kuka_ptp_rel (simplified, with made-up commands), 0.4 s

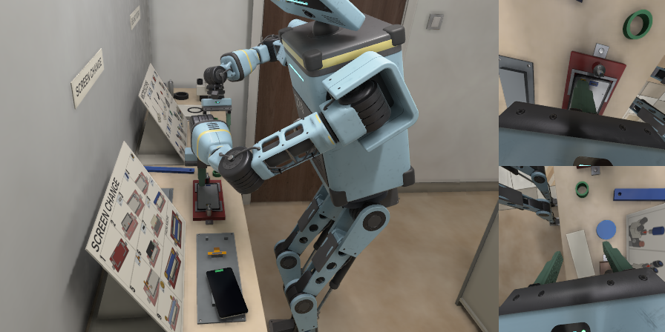R joints 34 83 -35 120 -87 68 -68, 333 -360 883, -3 34 -94, 99 12 1, 76. L joints 71 -4 -79 78 -129 93 -14, 402 -95 806, 1 0 -100, -100 1 -1, 0. Torso joints 469. Base. Camera 437 1093 1518, -14 -87 -48, -99 13 6

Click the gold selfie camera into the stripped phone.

R: PTP_REL {A1 0.09, A2 -0.20, A3 0.02, A4 -0.25, A5 0.01, A6 0.19, A7 -0.13}
L: PTP_REL {A1 -0.69, A2 -0.19, A3 -0.70, A4 -1.53, A5 -0.54, A6 -1.52, A7 -0.63}
